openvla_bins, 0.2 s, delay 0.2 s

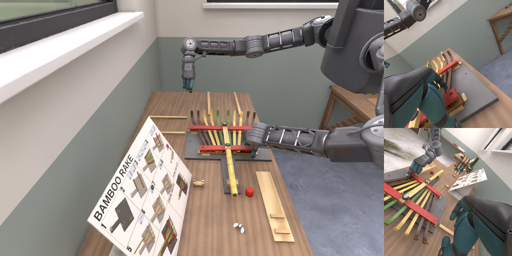R -5 -187 1172, 1 84 54, -4 54 -84, 25, tips 16 19 106, 16 75 108, 6 43 74, -10 40 66. L 254 91 1000, 1 72 70, -3 70 -72, 53, tips 15 0 124, 15 -93 126, 7 -44 74, -10 -40 66. Base. Camera 650, 0 -84 -54

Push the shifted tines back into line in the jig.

128 128 128 128 128 128 66 128 128 128 128 128 128 128 128 128 128 128 128 128 131 130 128 128 128 141 128 128 128 128 128 128 128 128 128 128 128 128 128 128 128
